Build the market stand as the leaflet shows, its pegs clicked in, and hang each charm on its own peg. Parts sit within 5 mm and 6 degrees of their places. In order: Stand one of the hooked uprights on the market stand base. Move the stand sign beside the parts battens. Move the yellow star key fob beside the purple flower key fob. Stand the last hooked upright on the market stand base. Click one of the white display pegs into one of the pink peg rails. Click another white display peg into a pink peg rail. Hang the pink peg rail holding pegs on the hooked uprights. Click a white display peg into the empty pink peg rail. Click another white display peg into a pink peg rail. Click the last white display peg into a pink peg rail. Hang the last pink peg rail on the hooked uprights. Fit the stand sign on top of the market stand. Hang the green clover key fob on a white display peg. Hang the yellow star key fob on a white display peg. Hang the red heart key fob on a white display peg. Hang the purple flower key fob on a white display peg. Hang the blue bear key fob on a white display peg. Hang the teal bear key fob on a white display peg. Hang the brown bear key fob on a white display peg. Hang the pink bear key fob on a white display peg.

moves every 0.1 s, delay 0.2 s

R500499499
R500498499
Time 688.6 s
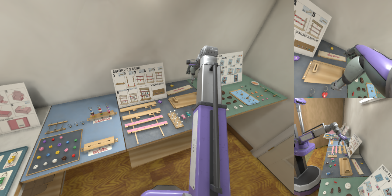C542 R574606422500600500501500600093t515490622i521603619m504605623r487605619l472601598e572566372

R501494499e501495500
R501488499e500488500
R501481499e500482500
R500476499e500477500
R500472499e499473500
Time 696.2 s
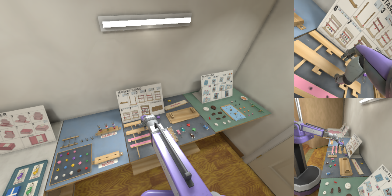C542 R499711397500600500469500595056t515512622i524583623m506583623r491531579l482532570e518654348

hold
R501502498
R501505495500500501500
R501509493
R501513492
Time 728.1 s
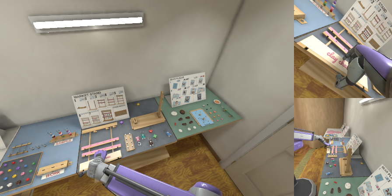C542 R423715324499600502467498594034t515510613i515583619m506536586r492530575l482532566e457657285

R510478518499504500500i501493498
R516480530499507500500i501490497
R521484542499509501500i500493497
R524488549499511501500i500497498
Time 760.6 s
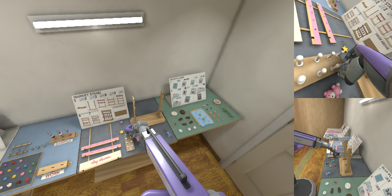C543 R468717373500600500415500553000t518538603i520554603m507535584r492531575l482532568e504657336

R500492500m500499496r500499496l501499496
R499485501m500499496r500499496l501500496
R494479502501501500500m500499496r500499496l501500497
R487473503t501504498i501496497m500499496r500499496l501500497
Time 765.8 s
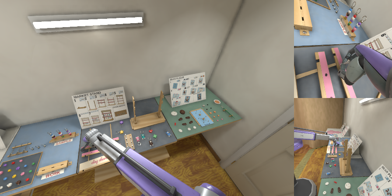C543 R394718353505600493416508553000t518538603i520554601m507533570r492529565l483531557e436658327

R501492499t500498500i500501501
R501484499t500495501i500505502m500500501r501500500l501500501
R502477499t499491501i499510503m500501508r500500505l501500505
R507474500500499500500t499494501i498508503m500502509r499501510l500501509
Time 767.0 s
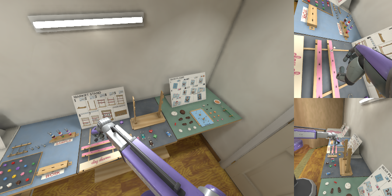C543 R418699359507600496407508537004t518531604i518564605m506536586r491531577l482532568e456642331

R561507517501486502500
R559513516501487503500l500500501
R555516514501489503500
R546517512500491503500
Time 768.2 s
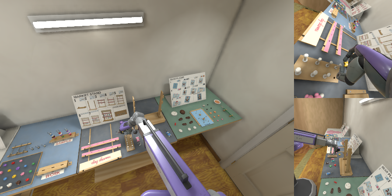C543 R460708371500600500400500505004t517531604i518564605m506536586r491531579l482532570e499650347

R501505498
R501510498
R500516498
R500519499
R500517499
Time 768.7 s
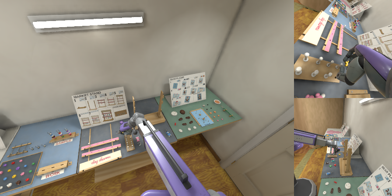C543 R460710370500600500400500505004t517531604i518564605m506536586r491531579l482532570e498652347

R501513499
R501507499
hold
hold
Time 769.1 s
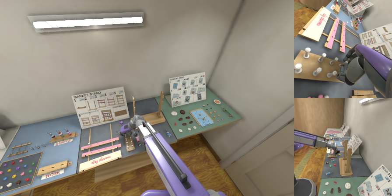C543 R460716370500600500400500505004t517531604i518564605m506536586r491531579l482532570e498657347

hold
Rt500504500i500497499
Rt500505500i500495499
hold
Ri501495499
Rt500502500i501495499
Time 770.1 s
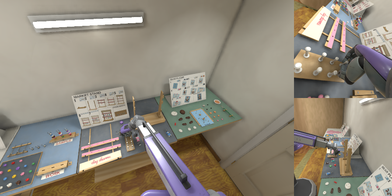C543 R460717370500600500400500505000t517537604i519556603m506536587r491531579l482532570e498657347

Rt501502497i501496497m500499496r500499496l501500497
Rt501505496i501494496m500498496l501499496
Rm500498496r500499496l502499496
R500499499t500506497i501494497m500498496r500499496l501499496
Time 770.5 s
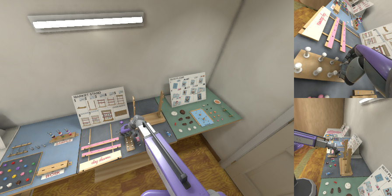C543 R460716370500600500400500505000t518538603i519555603m506536584r491531577l482532568e498657347

R500497499m500498496r500499496l501499496
R497493499m500499496r500499496l501499496
R491488499500501500500m500499496r500499496l501500496
R480485498500503500500m500499496r500499496l501500497
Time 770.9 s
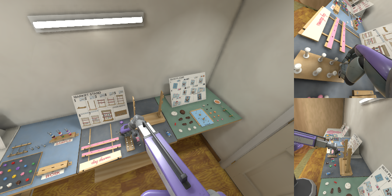C543 R460716370500600500400500505000t517538603i520554603m506533580r492530572l483531563e498657347

R469484496500505500500m500499496r500499496l500500497
R458484493500506499500m500499496r500499496
R450486488499506499500
R445490484500505500500m500500497r500500496l500501499
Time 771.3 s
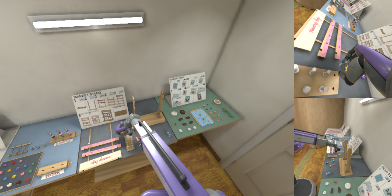C543 R451710370501600500400501509000t517538604i520554603m507532575r492528568l484530559e492653346

R443495481500504500500
R443501479500504501500
R444507478501504501500m500500498r500501498
R450511479501504501500
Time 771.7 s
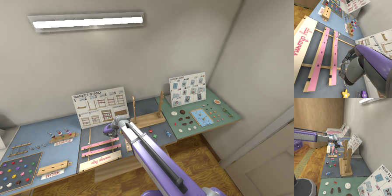C543 R429707364502600499401502516000t517538604i520554603m507532572r492528565l483531557e474649341

R458513483501503502500
R469512488500503502500
R481510492
R491505496
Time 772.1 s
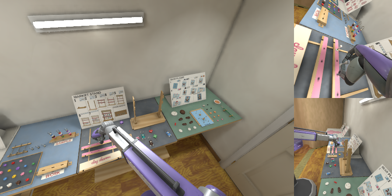C543 R411710357501600500402501520000t517538604i520554603m507532570r492529564l483531556e457652335

R497502498501500501500
hold
hold
hold
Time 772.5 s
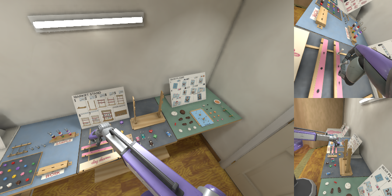C543 R407712356500600500402500522000t517538604i520554603m507532570r492529564l483531556e452655333

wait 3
R501502498498500498500
R501504498497500496500
R500506499496500495500
R499506500497500496500
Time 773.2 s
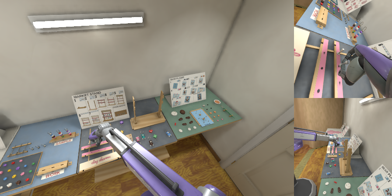C543 R407713356501600499402502522000t517538604i520554603m507532570r492529564l483531556e452655333

R499505501498500497500
R499505501
R499505500
R500506499
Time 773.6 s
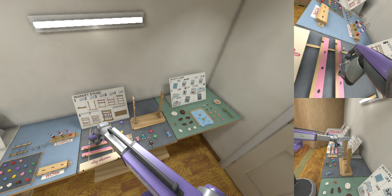C543 R406715356506600495403507522000t517539603i520554603m507532570r492529564l483531556e449655336

R501508499
R501509498
R501510498
R501511498
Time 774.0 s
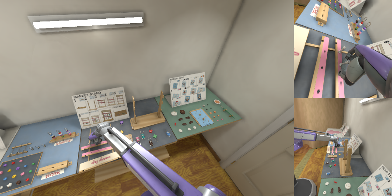C543 R406716357507600495403507521000t517539603i520554602m507532570r492529564l483531556e448657337

R500511498
R500510499
R500509499
hold
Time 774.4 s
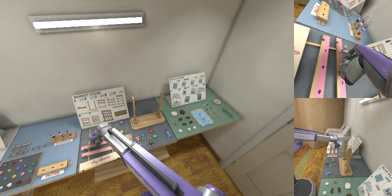C543 R406718357507600495403507521000t517539603i520553601m507532570r492529564l483531556e448658337

hold
R500506499t500503499i500498499
R500505499t500500501i500499500r500500501
R500503499t500499500i500501500r500500501
R500500499r500500499
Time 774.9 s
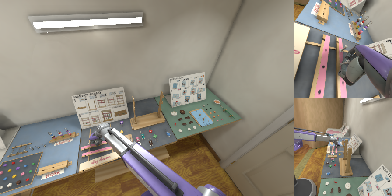C543 R406718357506600495403507521000t517539602i520554601m507532570r492529564l483531556e448659337

R500497499t500498500r500500499
R501493499i500501501
R501485499t500494501i499505502m500500501r499500500
R502478499t500491501i498510503m500500503r499501505l499501504
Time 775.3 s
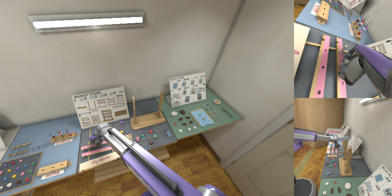C543 R406718356507600495403508521000t517537603i520555601m507532570r492529565l483531557e449658336

R506475499500501501500t500493501m500502510r499501506l499500506
R513475501t500499501i499504502m500501507l500500510
R525477503501502501500m500503510r500501503l500500506
R536479505501503502500m500502507r500501503
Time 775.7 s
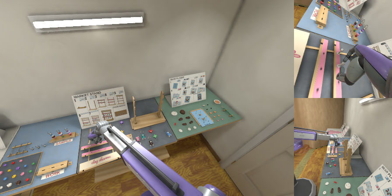C543 R407710356506600495403507522004t517529604i518564604m507532574r491529569l482532560e450652336

R548482507501504502500m499502507r500501503l500501502
R554485508501503502500m499501503r500501503l500501502
R558490507501503501500m500501503r500501503l500501502
R560495507501503500500l500501502
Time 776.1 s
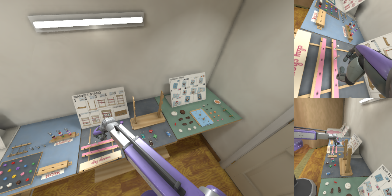C543 R420702358504600496403504525004t517530604i518564605m507535584r491531574l482532566e463645335

R561500507501503500500r500500502l500500504
R561505507501503500500
R560511506501504500500l500500501
R557516506501505500500l501500501
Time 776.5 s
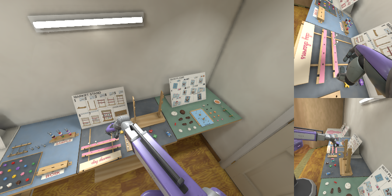C543 R445699362501600498405502530004t517531604i518564605m507536587r491532578l482532570e489643334

R548517505501505500500
R539517504502504500500
R525513502502503500500
R515509501501502500500
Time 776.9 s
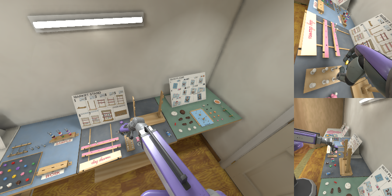C543 R464704364500600498406501535004t517531604i518564605m507536587r491531579l482532571e502646333

R506504500
hold
R501501499
hold
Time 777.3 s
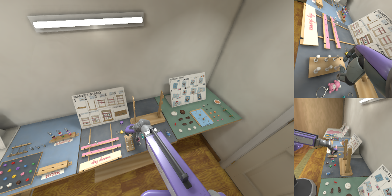C543 R471708365500600500408500538004t517531604i518564605m507536587r491532579l482532571e508649332

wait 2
R500505499
R500510498
R500516498
R501519498
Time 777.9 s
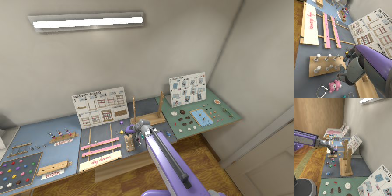C543 R471709365500600500408500538004t517531604i518564605m507536587r491532579l482532571e508651332

R501517499
R501513499
R500507499
hold
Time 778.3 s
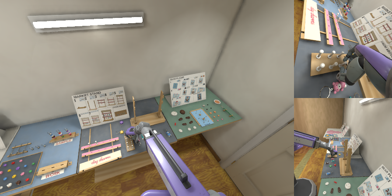C543 R471715365500600500408500538004t517531604i518564605m507536587r491532579l482532571e508655332

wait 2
Rt501504500i501497500
Rt501505500i501495499
hold
Ri500495499
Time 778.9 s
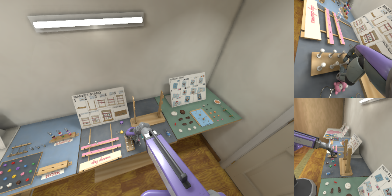C543 R471716365500600500408500538003t517531604i518564605m507536587r491532579l482532571e508657332

Rt500502500i501495499
Ri501495499
Rt500503500i501495499
Rt500501499i500499499
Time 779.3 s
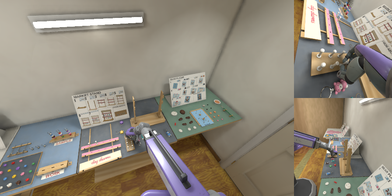C543 R471716365500600500408500538000t518536605i519556604m507536587r491532579l482532571e508657332

Rt500502498i500498499m500500499r500499498l500500499
Rt500504496i500496497m500499496r500499496l501499497
Rt501505496i501495496m500498496l502499496
Rm500498496r500499496l502499496
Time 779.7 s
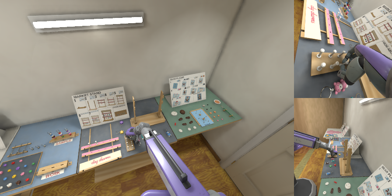C543 R471716365500600500408500538000t518537604i520555603m507536587r491531579l482532570e508657332

R501499499t500505498i501494497m500498496r500499496l502499496
R501497500i501494497m500498496r500499496l501499496
R499492502m500499496r500499496l501499496
R495486506m500499496r500499496l501500497
